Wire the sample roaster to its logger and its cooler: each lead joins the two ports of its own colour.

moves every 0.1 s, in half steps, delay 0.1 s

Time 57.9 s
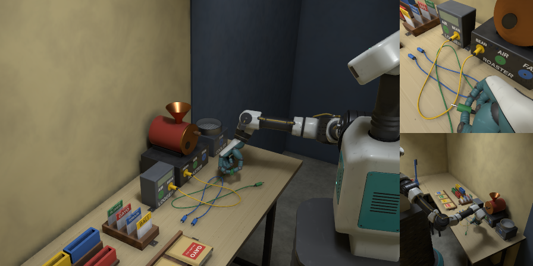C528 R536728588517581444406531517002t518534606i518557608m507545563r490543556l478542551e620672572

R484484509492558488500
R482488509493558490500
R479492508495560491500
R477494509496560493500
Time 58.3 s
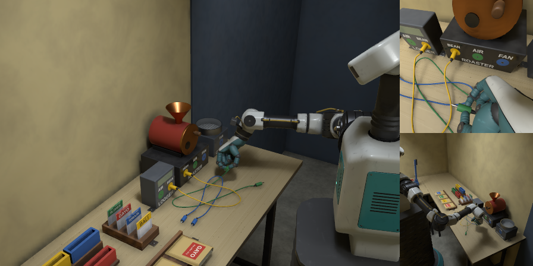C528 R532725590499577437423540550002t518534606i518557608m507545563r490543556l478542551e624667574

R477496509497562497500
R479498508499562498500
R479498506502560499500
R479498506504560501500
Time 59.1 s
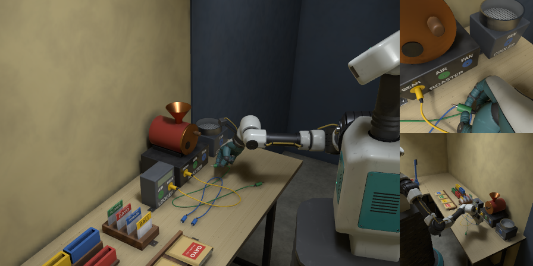C528 R522726595454580461488537592002t518534606i518557608m507545563r490543556l478542551e626679567

R480508502517558495500
R480510502519558493500
R475510501516556491500
R472510504514548490500
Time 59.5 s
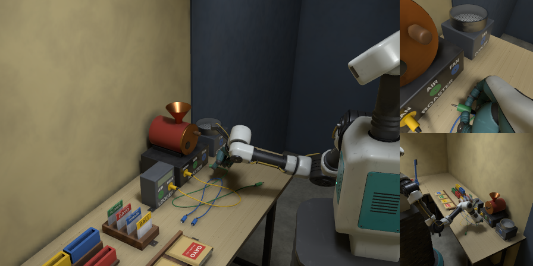C528 R517728597447584492528527592002t518534606i518557608m507545563r490543556l478542551e612699550

R469508507512538490500
R468508511509526493500
R472506512505514496500
R480504510504506499500
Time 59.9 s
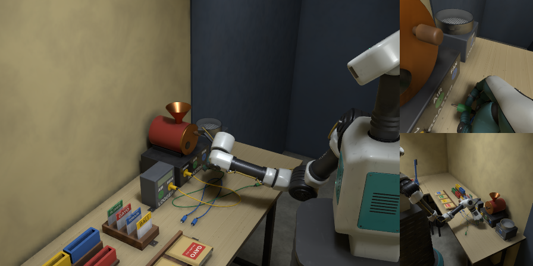C528 R511731600452587510550519584002t518534606i518557608m507545563r490543556l478542551e593704537

R491500505
Rt501509496i502491495
R499496498
hold
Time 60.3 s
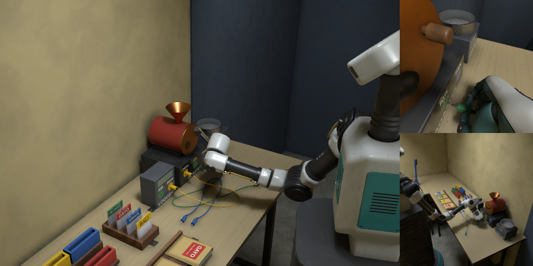C528 R509732601452587511552517584002t518534606i519557608m507545563r490543556l478542551e588703536

hold
R498494501
R494494502499502498500
R490494503
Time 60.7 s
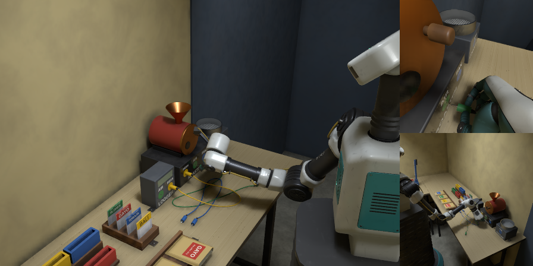C528 R508731602452587511552517584002t518534606i519557608m507545563r490543556l478542551e588703536

R490496503
R492496502
R494496502
R496496501
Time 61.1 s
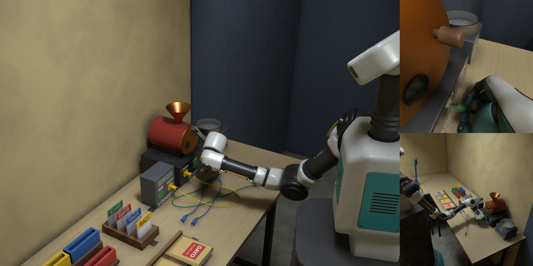C528 R506731602453588511553517583002t518534606i519557608m507545563r490543556l478542551e585702536

R496496501
hold
hold
hold
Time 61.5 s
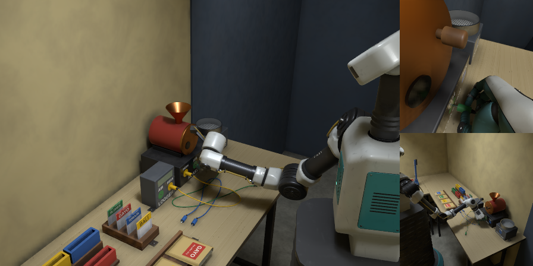C528 R506731603453588511553517583002t518534606i519557608m507545563r490543556l478542551e584701536

R496496501t502516491i503485490m500499501r500499501l501500501
R492496502t503524484i505477483
R488496503t504528480i506475479
R486494502i506474479m500500499r500501500
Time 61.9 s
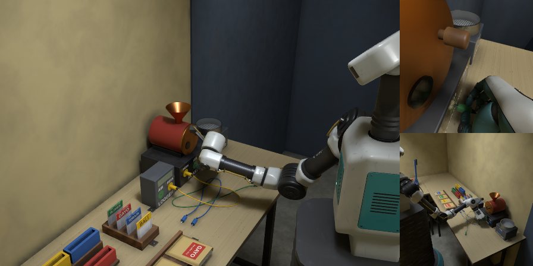C528 R505732603453588511553517583001t517535606i518557608m507544564r490542557l479542551e583701536

R484494502t505527481
R484492501m500501499
R481490499i507473478l500500499
R477490500
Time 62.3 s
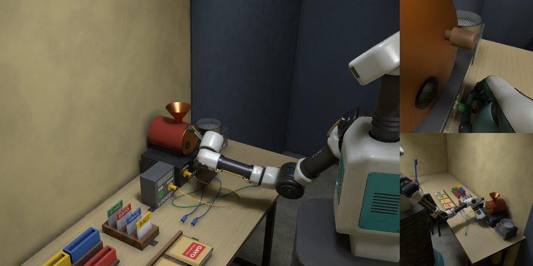C528 R504731604454588511553517583000t517536606i518558608m507545563r490543557l479542551e581700536

R473490499
R471490500
R475490499501498502500
hold
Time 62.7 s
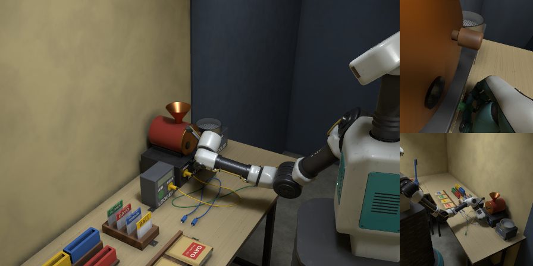C528 R502731604454588512554517583000t516538605i518560609m507545563r490543556l478542551e578699535

R481488499
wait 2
R482492501501496504500
R482496503
hold
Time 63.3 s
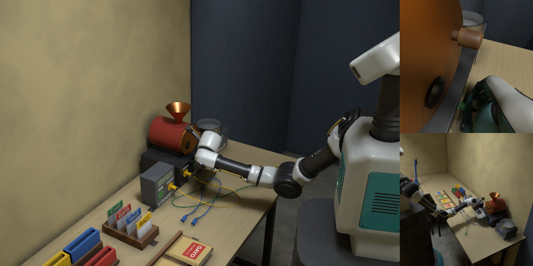C528 R502731604453588511553518583000t516538605i518560609m507545563r490543556l478542551e578699535

hold
R490496501502496499500
R496496501
R502496499
